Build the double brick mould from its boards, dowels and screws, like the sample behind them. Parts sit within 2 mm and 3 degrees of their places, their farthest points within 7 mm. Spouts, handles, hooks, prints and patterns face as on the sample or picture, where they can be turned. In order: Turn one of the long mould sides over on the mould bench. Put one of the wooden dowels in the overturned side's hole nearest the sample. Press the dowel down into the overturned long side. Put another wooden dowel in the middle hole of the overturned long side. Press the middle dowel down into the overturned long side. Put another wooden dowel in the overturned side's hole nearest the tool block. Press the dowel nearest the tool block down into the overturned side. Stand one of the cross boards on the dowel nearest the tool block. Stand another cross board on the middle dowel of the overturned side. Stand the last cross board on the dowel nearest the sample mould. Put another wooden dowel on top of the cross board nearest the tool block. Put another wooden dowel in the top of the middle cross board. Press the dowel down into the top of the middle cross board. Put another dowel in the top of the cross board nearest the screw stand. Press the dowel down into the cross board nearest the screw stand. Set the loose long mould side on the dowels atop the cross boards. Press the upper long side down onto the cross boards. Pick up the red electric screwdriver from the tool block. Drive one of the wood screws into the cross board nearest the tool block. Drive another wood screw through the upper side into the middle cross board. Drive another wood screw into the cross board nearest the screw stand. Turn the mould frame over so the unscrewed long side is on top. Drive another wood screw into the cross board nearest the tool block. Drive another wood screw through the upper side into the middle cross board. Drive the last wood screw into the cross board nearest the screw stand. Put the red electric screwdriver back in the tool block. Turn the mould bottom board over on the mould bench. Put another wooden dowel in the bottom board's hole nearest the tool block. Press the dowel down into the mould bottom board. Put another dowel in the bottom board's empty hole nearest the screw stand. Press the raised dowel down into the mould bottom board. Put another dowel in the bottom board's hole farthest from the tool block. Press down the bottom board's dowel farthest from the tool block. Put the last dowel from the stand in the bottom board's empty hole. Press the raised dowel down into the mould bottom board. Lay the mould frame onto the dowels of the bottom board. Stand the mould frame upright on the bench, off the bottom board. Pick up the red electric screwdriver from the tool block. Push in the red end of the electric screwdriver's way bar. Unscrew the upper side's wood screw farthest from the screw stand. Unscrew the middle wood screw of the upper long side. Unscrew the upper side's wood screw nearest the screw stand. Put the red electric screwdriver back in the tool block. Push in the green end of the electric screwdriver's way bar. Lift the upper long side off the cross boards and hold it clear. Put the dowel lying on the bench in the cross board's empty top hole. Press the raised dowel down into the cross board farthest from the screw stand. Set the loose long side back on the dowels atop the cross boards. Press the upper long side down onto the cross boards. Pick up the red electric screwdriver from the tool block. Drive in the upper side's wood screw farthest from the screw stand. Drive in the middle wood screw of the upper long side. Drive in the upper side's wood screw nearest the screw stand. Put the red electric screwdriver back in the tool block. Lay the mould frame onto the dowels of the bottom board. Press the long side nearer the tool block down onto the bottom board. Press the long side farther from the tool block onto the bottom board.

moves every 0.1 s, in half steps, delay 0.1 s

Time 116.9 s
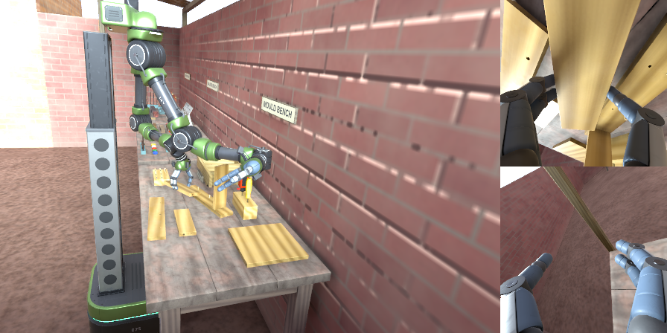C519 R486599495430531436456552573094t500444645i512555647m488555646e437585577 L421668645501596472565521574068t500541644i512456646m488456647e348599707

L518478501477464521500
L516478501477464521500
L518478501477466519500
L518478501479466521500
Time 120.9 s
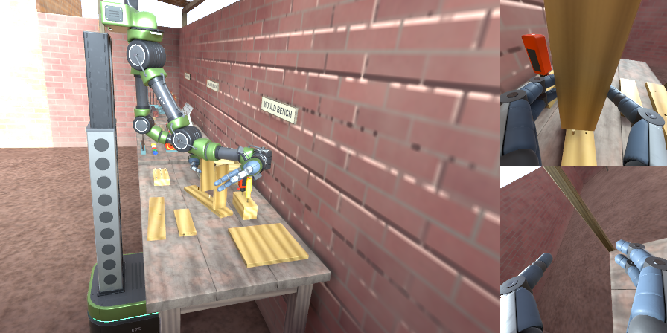C519 R486599495430531436456552573094t500444645i512555647m488555646e437585577 L452644647558518421419503442068t500541644i512456646m488456647e355600700

hold
hold
hold
L496506500
L494514498498498498500
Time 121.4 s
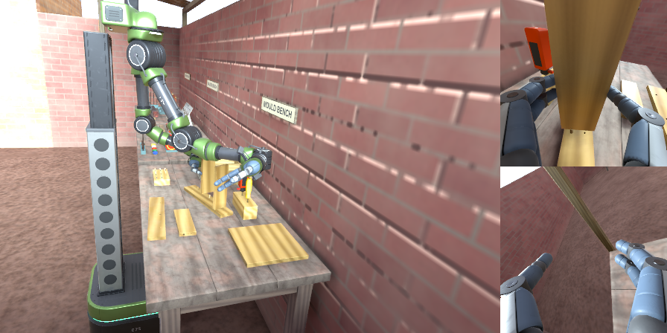C519 R486599495430531436456552573094t500444645i512555647m488555646e437585577 L453646647559517421420500440068t500541644i512456646m488456647e355600700

L496516498
L496514500
L498512500500500500500
L496512502
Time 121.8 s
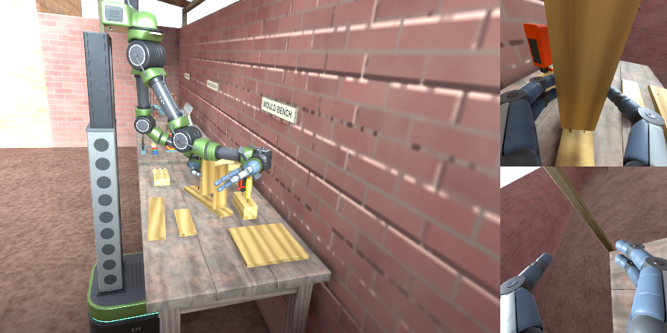C519 R486599495430531436456552573094t500444645i512555647m488555646e437585577 L452649647560516422421500439068t500541644i512456646m488456647e357600700

L498510502
L498510502
L498512500
L498514500
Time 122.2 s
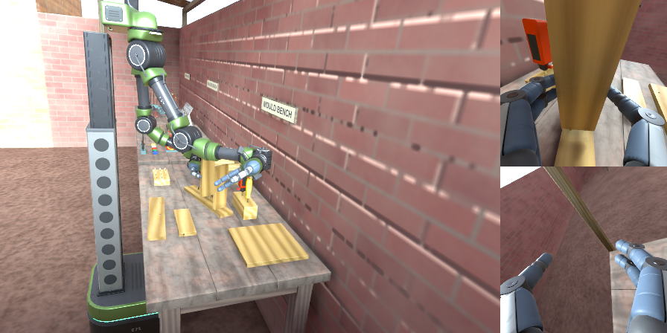C519 R486599495430531436456552573094t500444645i512555647m488555646e437585577 L452651647560516422421500439068t500541644i512456646m488456647e358600700

L496516500
L496518502
L496520502
L496520502
